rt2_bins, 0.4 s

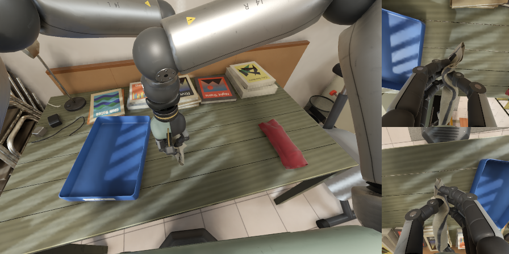R 427 23 244, 0 -1 -100, -12 99 -1, 2, tips 0 -11 144, 23 -2 145, 0 8 148, -23 -1 144. L 647 40 244, 1 1 -100, 11 -99 -1, 4, tips 0 12 144, 23 0 145, 0 -10 147, -23 0 145. Base. Camera 160 -8 663, 63 -7 -78, -10 -99 0

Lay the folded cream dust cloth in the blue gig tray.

0 128 128 128 128 128 128 254 128 128 128 128 128 128 128 128 128 128 128 128 128 128 128 128 128 128 255 128 128 128 128 128 128 128 128 128 128 128 128 129 223 112
